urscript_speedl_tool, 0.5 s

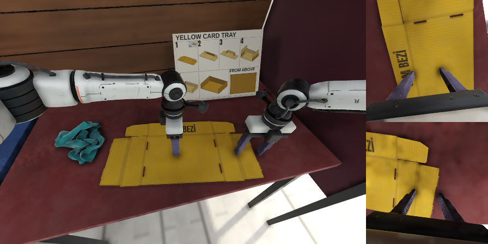R 241 480 281, -8 100 0, 100 8 5, 75. L -27 481 321, 0 100 1, 4 1 -100, 84. Base. Head 0 49. Camera 496, 0 75 66, 100 0 0

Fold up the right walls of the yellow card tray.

speedl(in_tool([0.000, -0.040, 0.006, 0.00, 0.00, 0.00]), a=5) # right
rq_move(106) # right
speedl(in_tool([0.000, 0.000, 0.000, 0.00, 0.00, 0.00]), a=5) # left
rq_move(88) # left
set_base([0.000, 0.000, 0.000])
set_head([0.00, 0.00])
